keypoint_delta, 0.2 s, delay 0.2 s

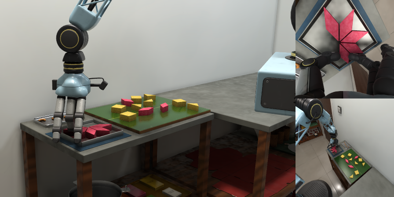R -220 364 1055, 0 100 -3, -1 -3 -100, 21, tips 0 -24 158, 30 110 168, 0 20 160, -30 109 168. Camera 1174, 1 24 97, 100 -2 0

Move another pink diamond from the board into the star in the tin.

R500500500500500507500500494t500496500i500505496m500504500r500505496
